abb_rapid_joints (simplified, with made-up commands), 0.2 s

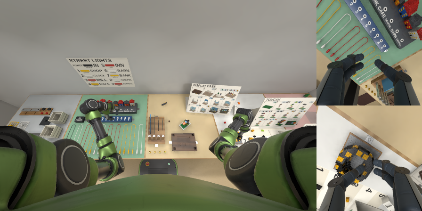R joints 47 19 68 -38 -91 -84, 372 -621 88, 2 3 -100, 79 61 3, 19, tips 0 -19 146, 12 18 146, -12 17 146. L joints 28 -1 116 38 -97 121, 452 339 222, 0 0 -100, 74 -67 0, 24, tips 0 21 146, 12 -20 147, -12 -20 147. Torso joints 769. Base. Head 0 59. Camera 101 -1 960, 51 0 -86, 0 -100 0
T_ROB_R: MoveAbsJ [46.8,18.9,68.3,-37.8,-91.5,-84.0], v10, fine, tool0;
T_ROB_R: g_MoveTo 19.2;
T_ROB_R: Set_thumb [0.0,-19.1,145.7];
T_ROB_R: Set_index [11.5,17.5,146.4];
T_ROB_R: Set_middle [-11.5,16.9,146.3];
T_ROB_L: MoveAbsJ [27.8,-0.8,115.7,37.6,-97.1,121.0], v10, fine, tool0;
T_ROB_L: g_MoveTo 24.2;
T_ROB_L: Set_thumb [0.0,21.1,146.0];
T_ROB_L: Set_index [11.5,-20.3,146.8];
T_ROB_L: Set_middle [-11.5,-20.1,147.0];
Set_torso [769.5];
Set_base [0.0,0.0,0.0];
Set_head [0.0,59.0];

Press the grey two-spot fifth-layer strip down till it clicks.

T_ROB_R: MoveAbsJ [47.2,18.9,68.6,-37.8,-91.5,-84.5], v20, fine, tool0;
T_ROB_R: g_MoveTo 19.1;
T_ROB_R: Set_thumb [0.0,-19.4,145.6];
T_ROB_R: Set_index [11.5,17.7,146.3];
T_ROB_R: Set_middle [-11.5,16.9,146.1];
T_ROB_L: g_MoveTo 24.3;
T_ROB_L: Set_thumb [0.0,20.5,145.9];
T_ROB_L: Set_index [11.5,-19.8,146.7];
T_ROB_L: Set_middle [-11.5,-20.4,146.8];
Set_base [0.0,0.1,0.0];
